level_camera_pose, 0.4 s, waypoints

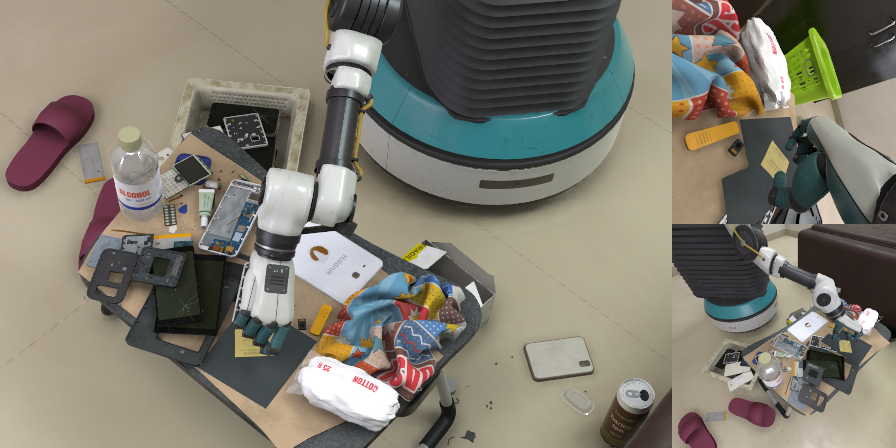R -78 1432 861, -35 94 -6, 15 -1 -99, 19, tips 17 23 107, 17 71 108, 7 44 74, -10 41 63, -22 40 58. Camera 1716, 2 80 60, 100 -3 0
R481858465465594494515499401019t500500500i500500500m500500500r500500500l500500500

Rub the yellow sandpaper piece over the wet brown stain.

R480861462465594494515499401020t500499500i500501499r500500503l500500501
